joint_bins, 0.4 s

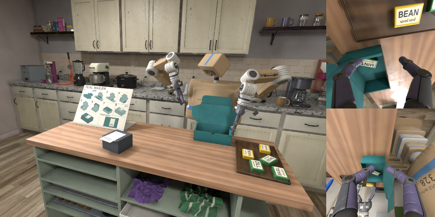R joints 139 41 -92 108 -84 48 -13, 335 -196 206, 0 34 -94, -100 0 0, 25, tips 0 -21 146, 0 21 146. L joints 131 18 -112 93 -66 34 -20, 432 132 104, 6 -18 -98, 99 -15 9, 89, tips 0 53 146, 0 -53 146. Torso joints 388. Base. Camera 1430 27 468, -92 -29 -27, -31 95 3

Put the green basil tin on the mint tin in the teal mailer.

128 128 128 128 128 128 128 52 128 128 128 128 128 128 124 167 122 116 133 104 166 179 128 128 128 128 128 128 128 128 128 128
